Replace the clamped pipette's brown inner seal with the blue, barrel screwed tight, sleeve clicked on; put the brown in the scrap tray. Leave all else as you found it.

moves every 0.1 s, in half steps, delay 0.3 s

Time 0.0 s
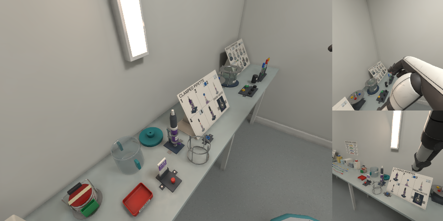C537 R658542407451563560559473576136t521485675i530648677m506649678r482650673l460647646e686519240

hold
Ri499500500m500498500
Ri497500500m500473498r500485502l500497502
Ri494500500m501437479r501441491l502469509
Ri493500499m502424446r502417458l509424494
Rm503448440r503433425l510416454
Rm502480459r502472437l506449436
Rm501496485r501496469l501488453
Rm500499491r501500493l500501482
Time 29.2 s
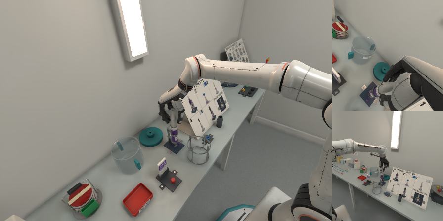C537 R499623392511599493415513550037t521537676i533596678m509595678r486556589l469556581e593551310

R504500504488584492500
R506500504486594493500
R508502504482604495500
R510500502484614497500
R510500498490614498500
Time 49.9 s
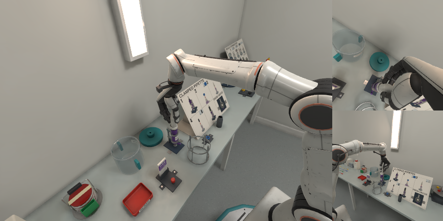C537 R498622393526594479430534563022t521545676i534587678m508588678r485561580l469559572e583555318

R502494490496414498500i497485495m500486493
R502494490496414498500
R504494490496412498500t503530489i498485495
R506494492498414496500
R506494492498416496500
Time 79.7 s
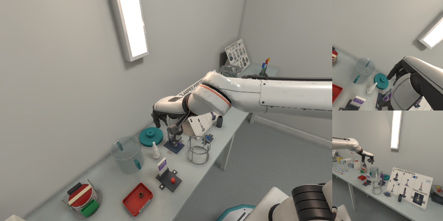C537 R491603353488598512435482574046t522521675i522615677m509562606r486557594l470555584e622550290

R586502569498520496500t501508493i501490496
R584512569498518496500t502512494i501494499
R586514569496520496500t501509498i500496500
R586514569496520496500t499495502m500500499
R584518569496518496500t500498499i501495498m500500497r500500498l501500498
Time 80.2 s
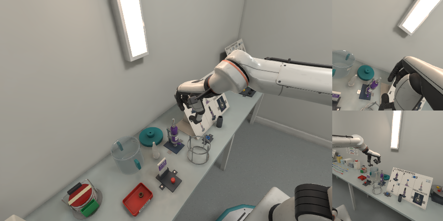C537 R515599373492599512452485586022t523535656i524594656m509561606r486557594l470555584e626552283

R582522567496518496500t501503500i500499500m500501500r499500500l501500500
R574532559496518496500t501505498i500498499m500501500r500500499
R556552546498516496500t501503500i500502501m500500502r500500501l500500501
R537574535500514496500t500501500
R521594525500512496500
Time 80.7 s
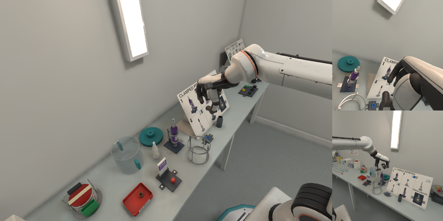C537 R537604391495600508467491594015t524540655i525590656m509562604r486557593l470556584e622552277

R513604521498510496500
R511608516498508498500
R511608516500508498500
R513606517500510498500
R511604514500510500500
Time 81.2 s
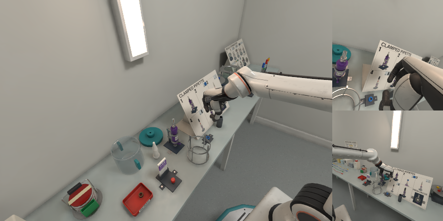C537 R545626399498600505477494597014t524541655i525592657m509561606r486557594l470556584e617551279

R510596512500508500500
R508584510500506500500
R506566506
R502548502
R502526500
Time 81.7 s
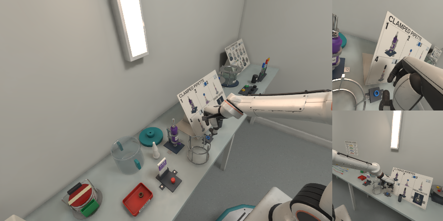C537 R548654403499600504485496599014t524541655i525592657m509561606r486557594l470556584e611549288

hold
R502498500500500500500
hold
hold
hold
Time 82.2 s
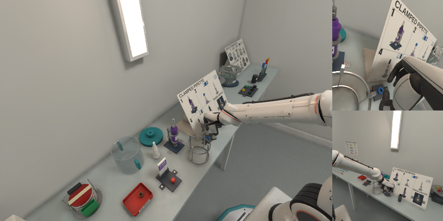C537 R549662403499600504485496599014t524541655i525592657m509561606r486557594l470556584e608549293

hold
R500500500
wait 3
R498516498
R498532500
R498536500
R498530500
R500524498
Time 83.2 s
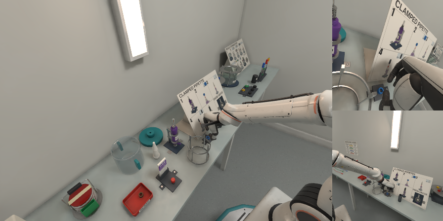C537 R548663404499600504486496599014t524541655i525592657m509561606r486557594l470556584e607549294

R500518500
R500516500
R500516500
hold
R502502498
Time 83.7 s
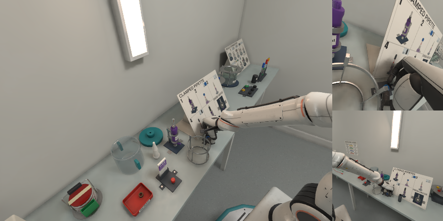C537 R548671403499600504486496599014t524541655i525592657m509561606r486557594l470556584e604549299

hold
hold
Rt500502500i500497500
Rt500504500i500495500
Ri500495500
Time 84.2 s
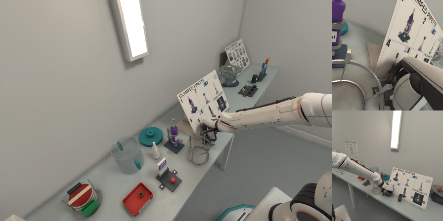C537 R548674403499600504486496599014t524542654i525592656m509561606r486557594l470556584e603549300

Rt500503500i500495500
Rt500502500i501495500
Rt500502500i501495500
Rt500499500i500499500
Rt500501499i500498499m500500497r500501498l500500498
Rt500504498i500497498m500499495r500500496l501500496
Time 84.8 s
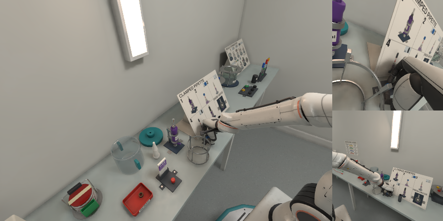C537 R548674403499600504486496599006t524546654i525585656m509561606r486557594l470556584e603549300

Rt501505498i501496498r500500496l501501496
R500498500t501506498i501495498m500500495r500500496l501501496
R500490500m500500495r500500496l501501497
R500482500m500500495r500501496l501501497
R502478500m500500496r500501496l500501497
R502476500t500505499m500500496r500501496l500501497
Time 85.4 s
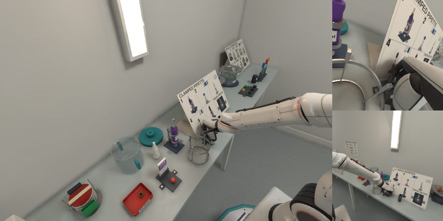C537 R548674403499600504486496599004t525547654i526584656m509561600r486557589l470556580e603549300

R502470498m500500496r499501496l500501497
R504460496
R506442496m500502498r500501497l500501498
R508424494
R506408490t501505498m500502498r500502498
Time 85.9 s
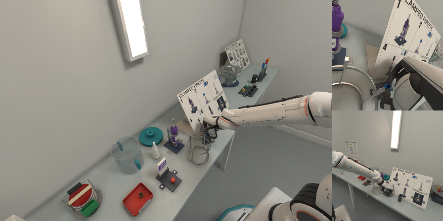C537 R548669403499600504486496599004t525547654i526584656m509561593r486558583l470558575e606549296

R502402490498494498500
R484406489498484498500
R464412489498476500500
R452418490498468500500
R446424490498464500500
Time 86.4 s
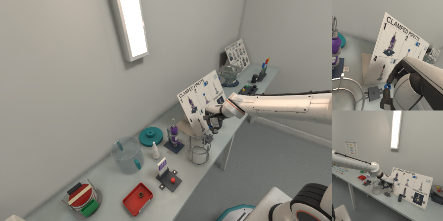C537 R549650402499600505485495599005t525547654i526584656m509563590r486560580l469559573e613550285

R444424490500464502500
R442428490500466502500
R436434490498466502500
R426448491498468502500
R412470491498472502500
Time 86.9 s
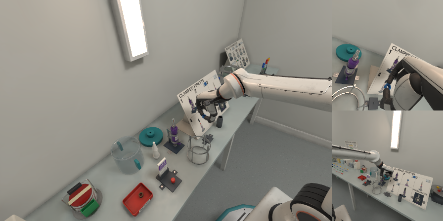C537 R537625398499600504457496590005t525547654i526584656m509564589r486560580l469559572e614550283

R404488490498476502500
R408498491500480502500
R418502493500484502500
R432504494500486502500
R448510496500490504500
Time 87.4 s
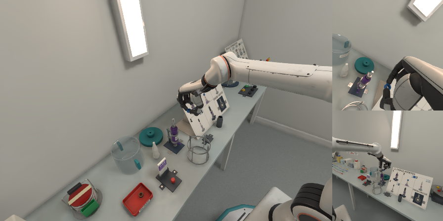C537 R518614395499600503436497576005t525547654i526584656m509564589r486560580l469559572e609549293

R468516497500494504500
R484522497
R496514500500498502500
hold
hold
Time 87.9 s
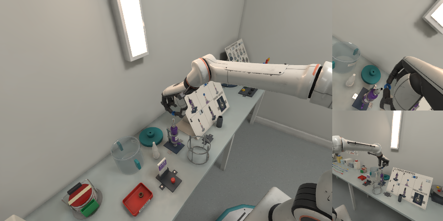C537 R500615394498600503426497567005t525547654i526584656m509564589r486560580l469559572e601549300

hold
R502512498
R502524498
R502528498
R502522498
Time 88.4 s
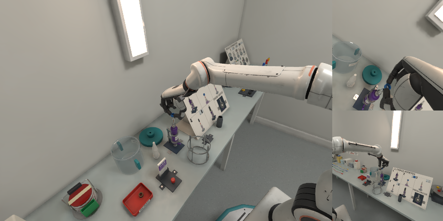C537 R498618394497600503425496566005t525547654i526584656m509564589r486560580l469559572e601549301

R502520498
R502520500
R502520500
R502520500
R502520500
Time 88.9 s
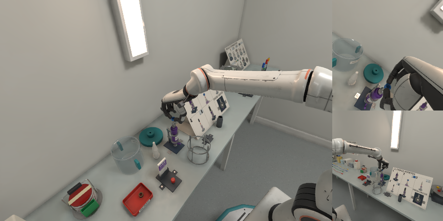C537 R498624393497600503425496566005t525547654i526584656m509564589r486560580l469559572e601549301

R502518500
R502510500
hold
hold
Rt501504500i500497501m500500501r499501499
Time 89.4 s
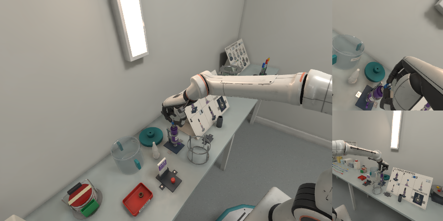C537 R498630393497600503425496566005t525547654i526583656m509564589r486560580l469559572e600549302

Rt502497509i498511514m499496516r499501500
Rt499473522i501536523m498506552r500499502l501499502
Rt496452521i506556517m498554581r500498508
Rt499447509i506545505m498578566r501496508l500499506
Rt499468500i507521499m502573530r500498510l501497509
Rt499486498i504507499m503538504l501498508
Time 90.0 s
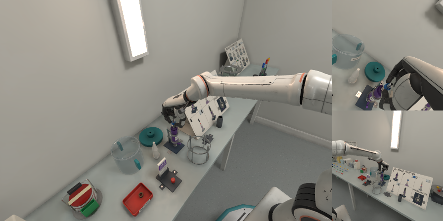C537 R498630393497600503425496566019t526539666i524600673m510559613r486560580l469559573e600549302

Rt498495499i503505499m502515499r500501504l501499505
Rt499497499m501505499r500500502
Rr500500501
R502488498t499507501i500494501m500495500
R502468498t499511501i500487501m500489500
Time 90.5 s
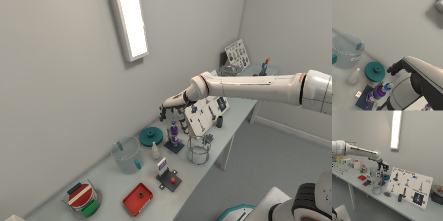C537 R498630393497600503425496566136t522486676i533645678m508646679r486557592l470556583e600549302

R502446500t500514501i500486501m500488500
R500430500t500512500i500489500m500488500
R496434496t500512500i500490500m500488500
R484446489500502500500t500512500i500490500m500488500
R469472481498504498500t500512500i500490500m500488500
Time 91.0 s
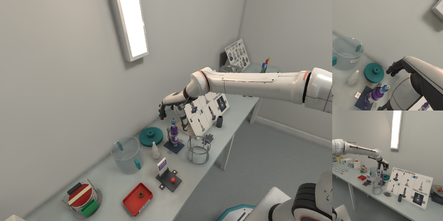C537 R498624393497600503425496566119t521496677i534635678m509638678r486557594l470556584e601549301

R451494468498504498500t500511500i500490500m500488500
R435512460498506496500t500510500i500490500m500488500
R428520453496508496500t500510500i500489500m500488500
R432534455496506498500t500509500i500488500m500488500
R447550466t500509500i500487500m500488500
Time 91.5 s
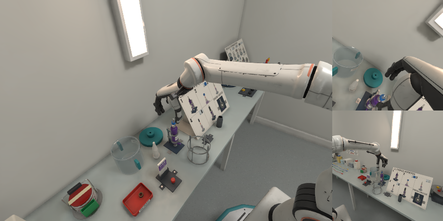C537 R492614389498600502427497568082t521515677i533619678m509619678r486557594l470556584e599549302

R461564473t500509500i500494500m500495500
R471572479500500502500t500499500
R479566485t500502499i500496499m500497499r500500499l500500499
R486550489t500501500i500497500m500497500r499500500l500500501
R494528494t500505500i500498500l500500501
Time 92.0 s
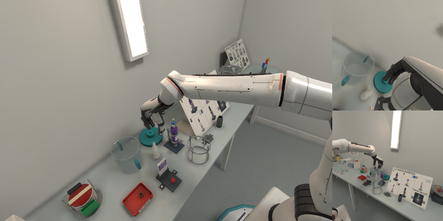C537 R475625378501600500430501571049t521530677i533601678m509600678r486557594l470556584e590551305

R500512496t500500501
Rt500504499i500498499m500498499r500500499l500500499
Rt500502500i500500499m501500500r501500500l501500500
Ri500501500m500501500
hold
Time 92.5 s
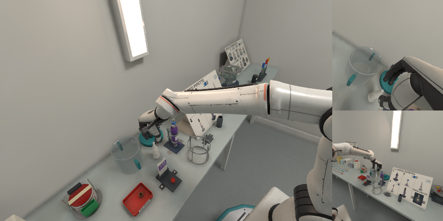C537 R471637376500600500430500571044t521533677i533598678m509598678r485557594l470556585e586552307

hold
R504496500
hold
hold
hold
R504516500t500501500
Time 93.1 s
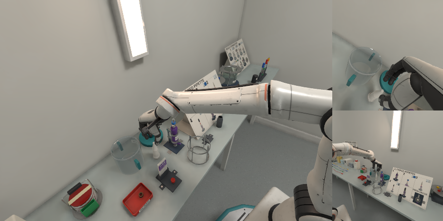C537 R471636376500600500430500571043t522535677i533598678m509599678r486557594l470556585e587552307

R504536500t500505499i500498499m500498499r500500499l500500499
R504558500t500502500i500498500m500498500r499500500l500499500
R504570500t500501500i500500501m500499500
R504572500t500504499i500499500m500498500r500501498l500500499
R504566498t500499500i500499500m500501500r500501500l500501500
R502548498t500502500i500498500m500499500l500500499
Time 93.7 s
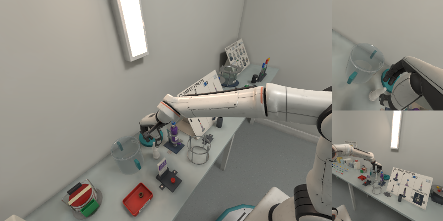C537 R472642376500600500430500571039t522537676i533597677m509598677r486557593l470556584e585552307

R502534498t500498500r500500501l500500501
R504516500t500502500
Rt500499501
hold
Rt500499500
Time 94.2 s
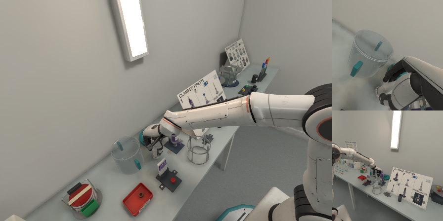C537 R472659376500600500430500571036t522539676i533596678m509596678r486558593l470555584e581554310

Rt500503500i500497500m500498501
Rt500506500i500491500m500492501
Ri500494500m500489500
Rt500505500i500494500m500494500
Rt500505500i500496500m500496500
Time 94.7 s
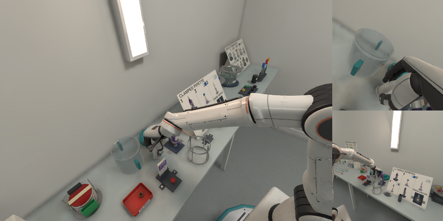C537 R472661376500600500430500571033t522540677i533593678m509595678r486557594l469556585e581554310

Rt500509498i499495499m500496498l501500499
Rt502525491i498488496m499487494r500500496l501501497
Rt504535486i497484493m499483491l501501496
R502496500t503528490i498487495m500486494r500500496l501501496
R502476500t502526491i498486495m500485494r500500496l501501496
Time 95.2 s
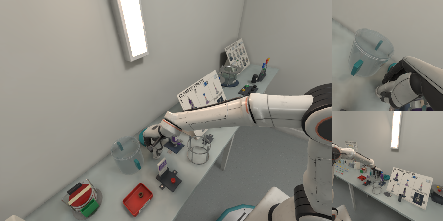C537 R472660376500600500430500571020t521545677i533586678m509586678r486557593l470556584e581554310

R502452500t502528490i498485495r500500496
R502426500t502527491r500501496l500501497
R504412500500498500500t502526491i497486496r500501496l500501497
R510404504500488500500t501524492i497487496m499486494r500501496l500501497
R520408511498478498500t501523492i497488496r500501496l500501497
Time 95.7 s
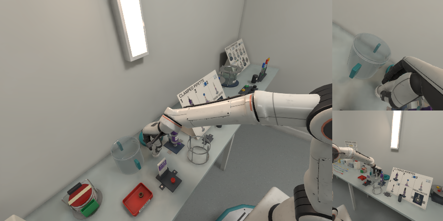C537 R472656376500600500430500571018t522547676i534586678m509586678r486558587l470557578e583553309

R525406515498470500500t501521493i498489496m499488495l500501497
R527402515498464500500t501520494r499502498
R527404515500464500500i498490497
R527404517500464500500m500489496r499502499
R529408519498464500500
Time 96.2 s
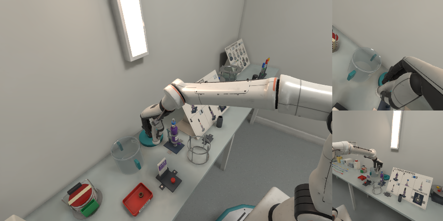C537 R476629378500600500418500558018t522546676i534585678m508585678r486559581l469559573e590551306

R531420519498466500500t501520494
R537446523498468500500t501519494
R545468528498470500500t501518495i498491497m500490496
R553484532498468500500t501517495
R557490534498468500500m500491496
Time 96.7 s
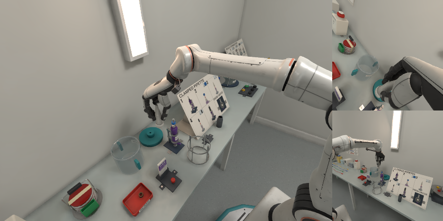C537 R483605383500600501404500528018t522546676i534586678m509585678r485561580l469559572e592551308

R549494530498472500500i498492497
R539498523498478498500t500516495
R527508515498486498500
R518514511498492498500t501519495i499491498m500490496
R510512504500496498500t501522493i499490497m499489495
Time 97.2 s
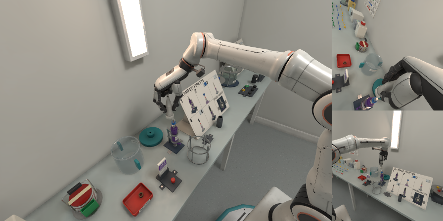C537 R495602390499600501400499502019t522546677i534586678m509585678r485561580l469559572e592552314

R506504500t502523493i498489497
Rt501521494i498490497
Rt501519494i498491497m500490496
Rt501518495
Rt501517495i498492497m500491496
